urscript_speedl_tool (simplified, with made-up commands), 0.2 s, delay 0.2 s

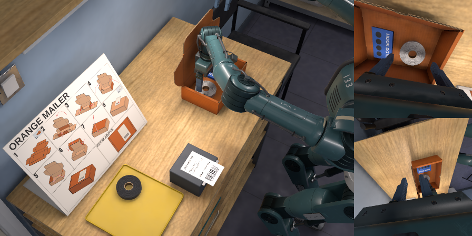R 165 915 1180, -7 96 -26, 86 -7 -51, 30. L 107 1072 959, -1 100 0, -52 -1 -86, 95. Base. Camera 1143, 0 81 59, 100 0 0

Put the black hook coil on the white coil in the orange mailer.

right: speedl(in_tool([0.000, 0.000, 0.000, 0.00, 0.00, 0.00]), a=5)
right: rq_move(184)
left: speedl(in_tool([0.015, 0.224, -0.007, 0.05, -0.09, 0.28]), a=5)
left: rq_move(35)
set_base([0.000, 0.000, 0.00])
